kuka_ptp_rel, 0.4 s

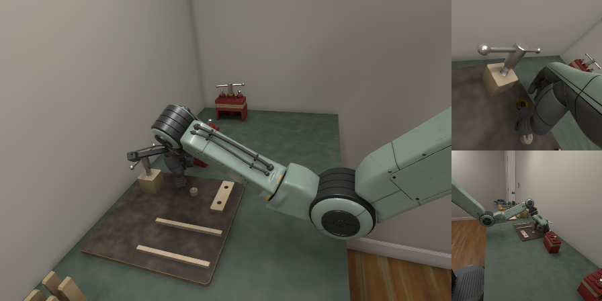R joints 4 34 82 -30 -90 46, 744 -145 851, 1 -3 -100, 53 -85 3, 22, tips 23 27 128, 23 85 130, 8 52 90, -13 48 80. Torso joints 567. Base. Camera 398 342 1302, 31 -78 -54, -94 -32 -9

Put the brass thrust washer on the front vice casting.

PTP_REL {A1 -0.15, A2 -0.55, A3 -2.40, A4 -0.31, A5 2.22, A6 1.99}
GRIP(22.4)
